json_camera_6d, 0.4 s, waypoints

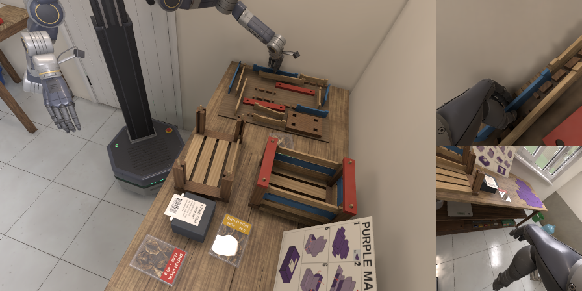R -497 -103 848, -7 62 78, 43 73 -54, 96, tips 15 -12 123, 21 106 124, 4 106 125, -13 107 122, -28 104 102. L 316 -413 1357, -7 62 78, -42 69 -58, 14, tips 15 -32 124, 21 -61 125, 4 -61 126, -13 -62 122, -28 -64 109. Base. Camera 826, 6 -62 -78
{"right": {"position": [-0.497, -0.103, 0.848], "rotation": [0.901, -0.301, 0.313, 0.429, 0.727, -0.536], "gripper": 0.096, "thumb": [0.015, -0.012, 0.123], "index": [0.021, 0.106, 0.124], "middle": [0.004, 0.106, 0.125], "ring": [-0.013, 0.107, 0.122], "little": [-0.028, 0.104, 0.102]}, "left": {"position": [0.316, -0.413, 1.357], "rotation": [0.905, 0.368, -0.214, -0.421, 0.695, -0.584], "gripper": 0.014, "thumb": [0.015, -0.032, 0.124], "index": [0.021, -0.061, 0.125], "middle": [0.004, -0.061, 0.126], "ring": [-0.013, -0.062, 0.122], "little": [-0.028, -0.064, 0.109]}, "base": [0.000, 0.000, 0.000]}

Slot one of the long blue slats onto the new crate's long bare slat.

{"right": {"position": [-0.497, -0.103, 0.848], "rotation": [0.901, -0.302, 0.311, 0.429, 0.726, -0.537], "gripper": 0.096, "thumb": [0.015, -0.012, 0.123], "index": [0.021, 0.106, 0.124], "middle": [0.004, 0.106, 0.125], "ring": [-0.013, 0.107, 0.122], "little": [-0.028, 0.104, 0.102]}, "left": {"position": [0.316, -0.413, 1.357], "rotation": [0.906, 0.364, -0.217, -0.419, 0.698, -0.581], "gripper": 0.004, "thumb": [0.015, -0.036, 0.124], "index": [0.021, -0.055, 0.125], "middle": [0.004, -0.056, 0.126], "ring": [-0.013, -0.057, 0.122], "little": [-0.028, -0.057, 0.109]}, "base": [0.000, 0.000, 0.000]}
